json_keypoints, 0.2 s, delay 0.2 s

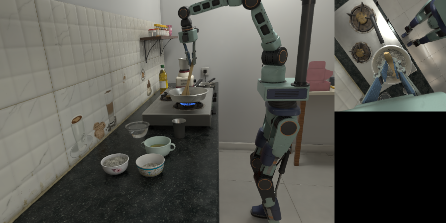R 507 39 365, -9 -16 -98, -95 31 4, 20. Base. Camera 333 1489 501, 22 -93 -29, -97 -21 -6
{"arm": {"points": [517.6, 58.0, 483.1, 526.1, 32.4, 364.5, 487.8, 44.7, 365.9]}, "base": [0.0, 0.0, 0.000]}

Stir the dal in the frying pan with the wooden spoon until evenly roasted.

{"arm": {"points": [498.0, 42.1, 492.2, 480.8, 9.7, 377.5, 461.6, 14.3, 380.8]}, "base": [0.0, 0.1, 0.000]}
